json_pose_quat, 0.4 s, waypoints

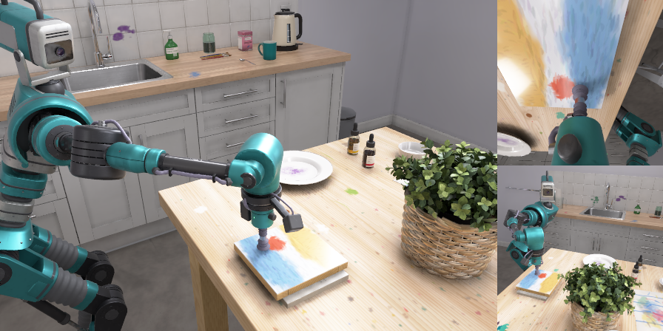R 349 -659 31, 2 -2 -100, -96 -26 -1, 40. Camera 52 -1148 502, 43 78 -47, 87 -49 -2
{"arm": {"position": [0.349, -0.659, 0.031], "rotation": [0.003, 0.795, -0.607, 0.014], "gripper": 0.040}}

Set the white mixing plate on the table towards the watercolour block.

{"arm": {"position": [0.380, -0.628, 0.068], "rotation": [0.013, 0.794, -0.606, 0.046]}}
